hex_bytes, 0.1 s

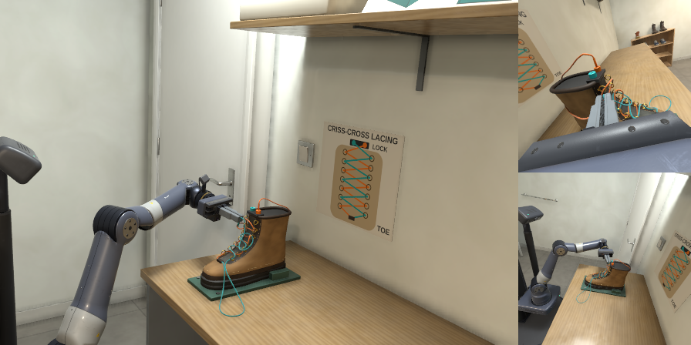R -37 457 1440, 78 16 -60, -61 0 -79, 4. Base. Camera 642, 1 21 98, 100 -6 0

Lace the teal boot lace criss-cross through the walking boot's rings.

81680C7EC8107CB805F27800800800
